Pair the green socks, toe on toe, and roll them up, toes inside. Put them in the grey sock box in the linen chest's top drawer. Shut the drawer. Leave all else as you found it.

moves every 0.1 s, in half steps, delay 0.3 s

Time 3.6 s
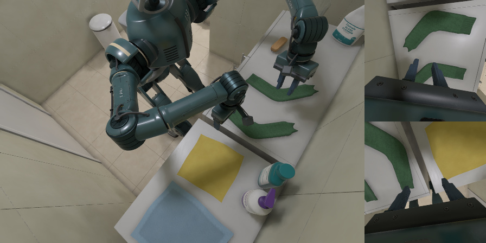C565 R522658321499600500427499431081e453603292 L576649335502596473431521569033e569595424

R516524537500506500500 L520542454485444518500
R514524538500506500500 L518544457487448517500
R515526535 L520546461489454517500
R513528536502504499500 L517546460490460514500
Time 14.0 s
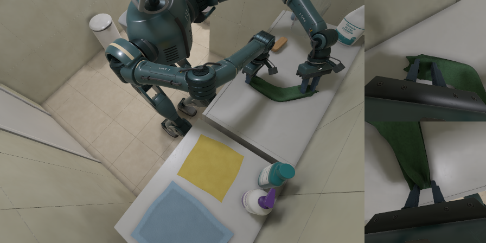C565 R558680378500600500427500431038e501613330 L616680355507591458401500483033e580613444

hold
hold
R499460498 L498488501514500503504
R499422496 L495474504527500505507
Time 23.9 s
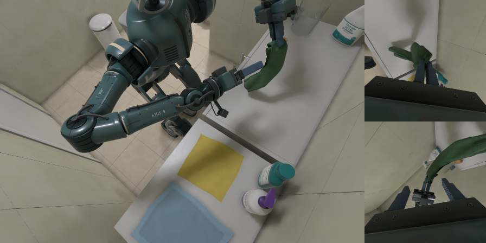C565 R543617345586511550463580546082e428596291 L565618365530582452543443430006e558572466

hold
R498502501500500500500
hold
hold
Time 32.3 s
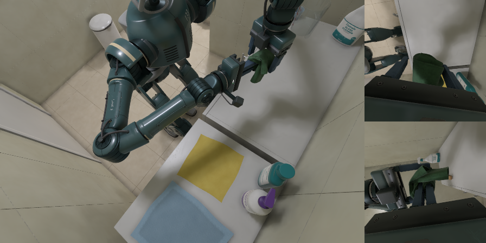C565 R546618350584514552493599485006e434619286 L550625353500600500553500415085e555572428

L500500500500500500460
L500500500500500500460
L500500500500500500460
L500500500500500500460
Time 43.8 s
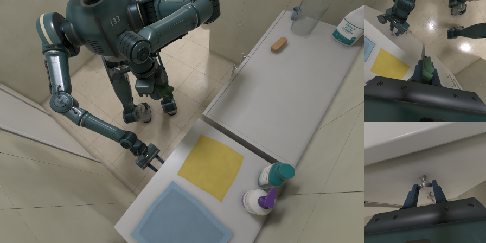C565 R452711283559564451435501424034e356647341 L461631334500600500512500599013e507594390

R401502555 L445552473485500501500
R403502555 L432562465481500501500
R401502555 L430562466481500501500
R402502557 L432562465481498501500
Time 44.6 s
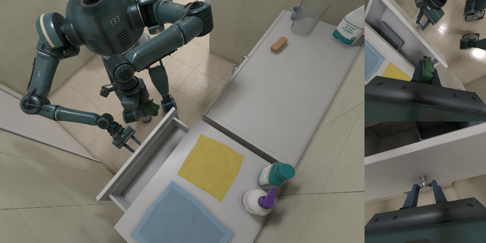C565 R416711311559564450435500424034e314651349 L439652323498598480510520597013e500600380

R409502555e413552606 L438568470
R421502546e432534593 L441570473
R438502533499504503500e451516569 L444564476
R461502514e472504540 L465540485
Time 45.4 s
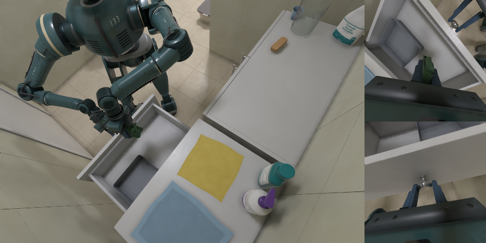C565 R394711328559563450435501424034e290663375 L419674314497596473509527596013e483610368

R489502498
R494502500e500508506 B502498499
R500502506e506518511 B504496497
R509502512501502502500e510528516 B506493495
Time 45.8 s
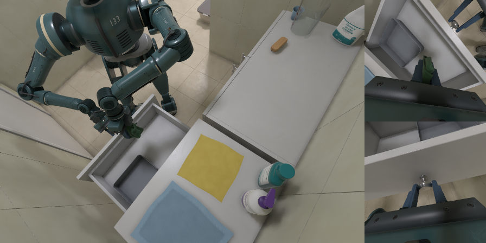C565 R394711328559563450435501424034e290664375 L419674314497596473509527596013e483610368

R514502514e516538522 B508491493
R518502519501500502500e520546527 B509490492
R520502518501500502500e525552533 B509490492
R520502518499500503500e530556542 B509489492
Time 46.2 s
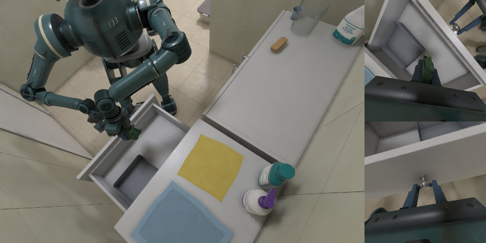C565 R394711328559564450435501424034e289669377 L416673311497596473511527596013e480610364

R520502518499500503500e537558548 B509489492
R519502517501500502500e541558555 B509490492
R514502514501500502500e542554557 B508492493
R508502510e538544552 B506494495
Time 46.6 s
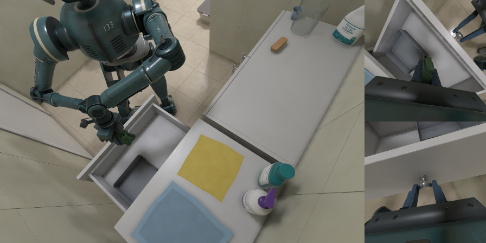C565 R394711328559564450435501424034e291681382 L408674305496596473513527595013e475610357

R501502504e530530540 B503496497
Re515516524 B501498498
hold
R490502495
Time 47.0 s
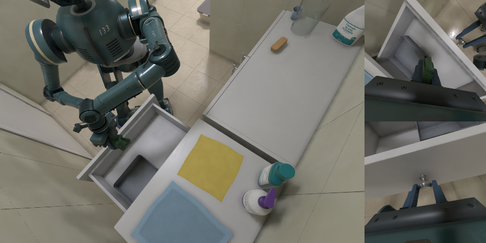C565 R394711328559564450435501424034e297690390 L404674302496596473515527595013e471610353

hold
hold
R500500500500500500500 L512520468500498500500
L523538436
L529550421498496501500
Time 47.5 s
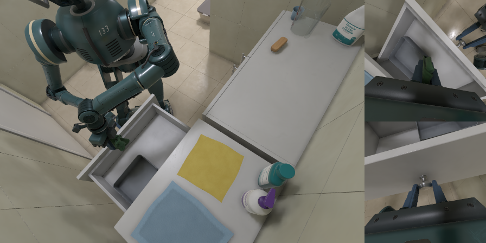C565 R394711328559564450435501424034e297691391 L404674302496596473515527595013e471610353

L527548422496496499500
L527546422
L527546424497498499500
L526554431496496499500
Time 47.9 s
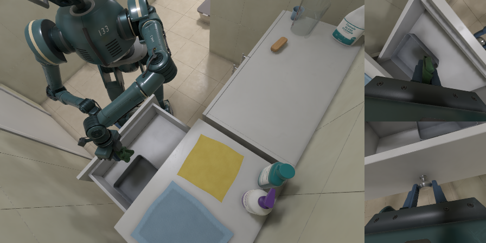C565 R394711328559564450435501424034e297691391 L409683287496596473512527595013e467618351

L521560441
L513564461
L505566479
L502568493
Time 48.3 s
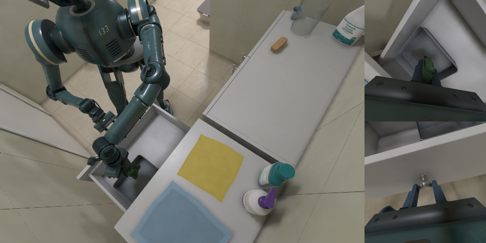C565 R394711328559564450435501424034e297691391 L415696271497596471510529595013e458628349

L500566500
L501554508
L502540516
L502530523
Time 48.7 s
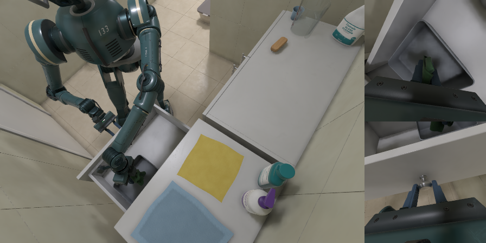C565 R394711328559564450435501424034e297691391 L415708270497596471510529595013e453637349

L502524523
L501514515
hold
hold
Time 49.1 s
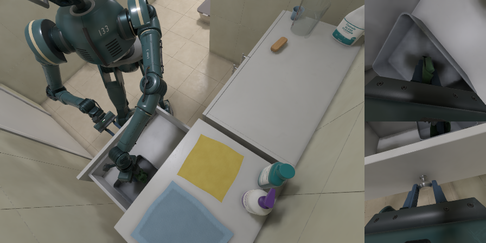C565 R394711328559564450435501424034e297691391 L416716274497596471510530595013e456639350

hold
L500498500500500500516
L500498500500500500531
L500496500
L500496500500500500529
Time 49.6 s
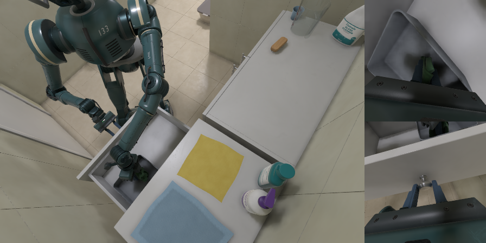C565 R394711328559564450435501424034e297691391 L416716275497596471510529595015e457639350

L502494499
L502492499500500500524
L500490500
L498484501500500500508
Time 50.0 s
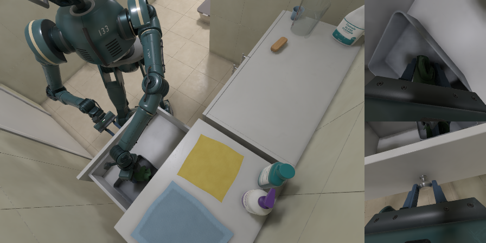C565 R394711328559564450435501424034e297691391 L416715275497596471510529595052e457639350

L495470508
L491454516
L488446519
L488442519
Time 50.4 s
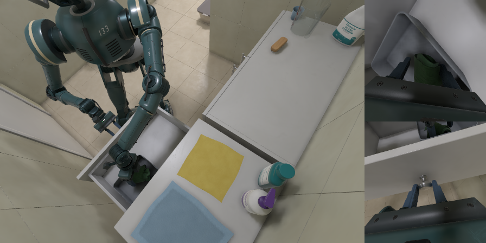C565 R394711328559564450435501424034e297691391 L416712275497596471510529595073e459636350

L488434519
L488422519
L486416520
L488412519
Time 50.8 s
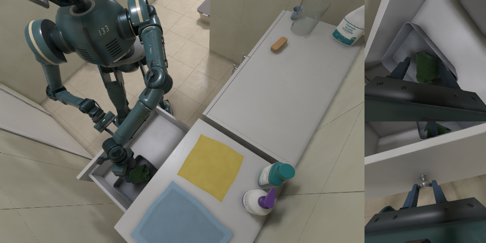C565 R394711328559564450435501424034e297691391 L413700279497596471510530595073e464628350

L488414519
L487418517
L491450512e499466504
L497482503
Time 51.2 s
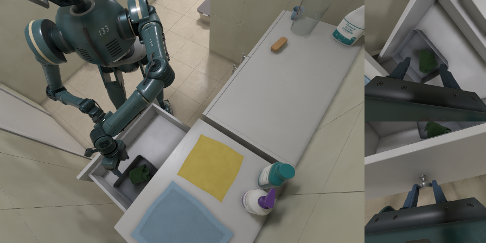C565 R394711328559564450435501424034e297691391 L410680284497595470510530595073e467618351

hold
hold
hold
R501500497 L503498503
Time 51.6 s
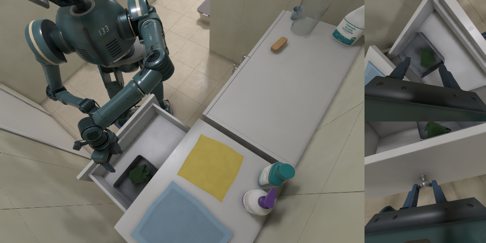C565 R394711328559564450435501424034e297691391 L409673285497596471510529595073e467613351

R513502489505500507500e514498469 L525478521
R527504475510500511500e530494436 L549454540500498500500
R552504455e545490409 L563444549
R571504438501502504500e556484396 L564446553
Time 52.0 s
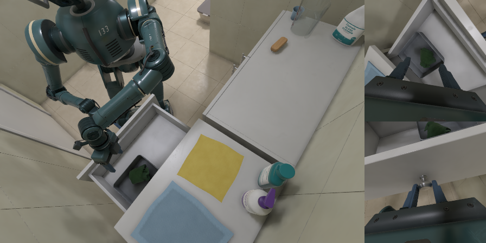C565 R394711327558566452435501424034e298691389 L411672287498596471510529595073e469612352

R581504430e563474394 L562446554
R582504427e567462399 L562446554
R582504427e567454405 L564448553
R580504428e573450414 L564450553503500501500
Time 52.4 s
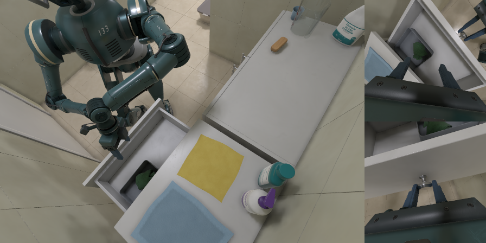C565 R410711316556569455436502424034e307687369 L426658300498595470509530595073e485605361

R580504428e577450425 L564450553
R579504426e584452437 L564450553
R579504426e589450446 L564450553
R579504426e592446456 L561454550
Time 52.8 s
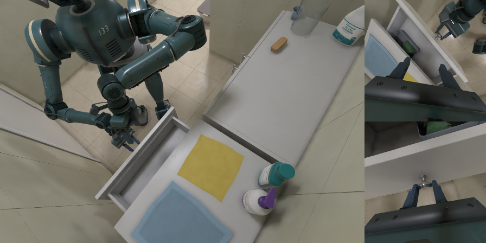C565 R425711304556569455436502423034e321677351 L438648310497595470509530595073e499600372

R574504428499504503500e593448468 L539472530
R566504435e590450478
R553504442e582456487
R545504449e574468498
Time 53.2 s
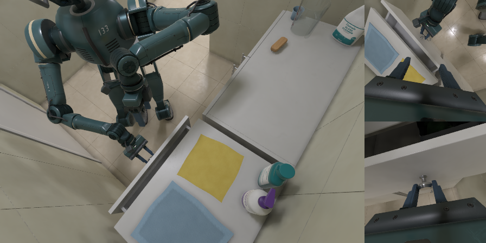C565 R442711291556570455436502423034e340666341 L450639320497595470509530595073e508599384

R532504459e560480506
R520504467
R507504478
hold
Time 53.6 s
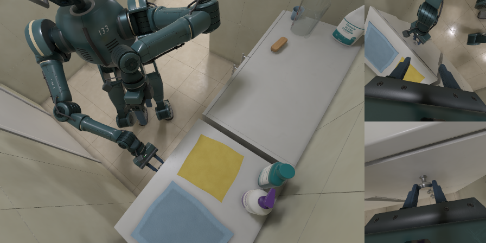C565 R453711283556570456437502423034e355659340 L450639320497596471509529595073e508599384

hold
L502502499
hold
R498502484496506501521
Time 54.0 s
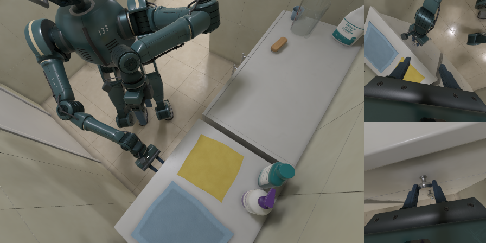C565 R453711282556570456437502423034e357658340 L449639320498596471509529595073e508599383

R496502484
R492496495498504501522
R482480515
R467460527
R456444537
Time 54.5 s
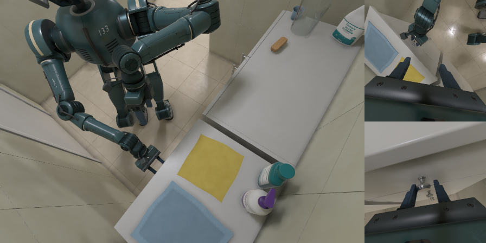C565 R453711280555570454435501424051e356658340 L450639320497596471509529595073e508599384

R450434544
R447432547
R453442541
R474468522
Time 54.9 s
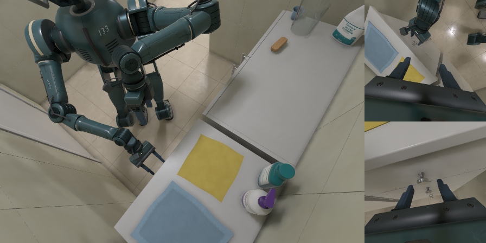C565 R444700288555570453435501424060e342657336 L450639320497596471509529595073e508599384

hold
hold
R500500500
hold
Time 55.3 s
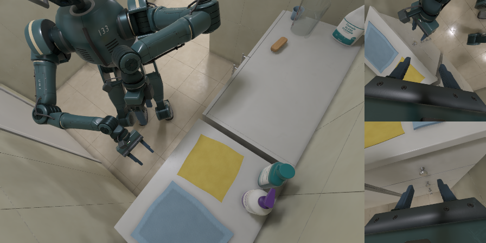C565 R438692293555570453435501424060e333654335 L450639320497596471509529595073e508599384

hold
hold
hold
hold
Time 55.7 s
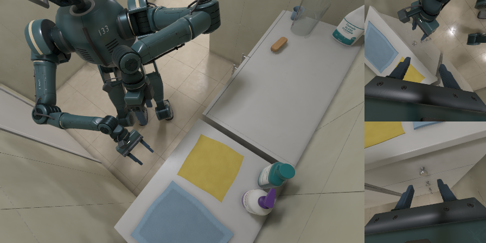C565 R438692293555570454435501424060e333654335 L450639320497596471509529595073e508599384

hold
hold
hold
hold
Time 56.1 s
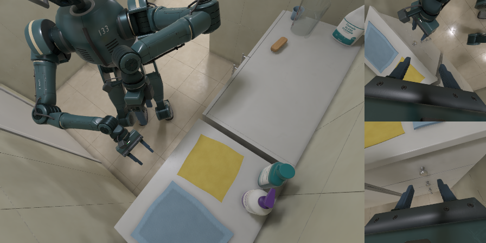C565 R438692293555570454435501424060e333654335 L450639320497596471509529595073e508599384

done
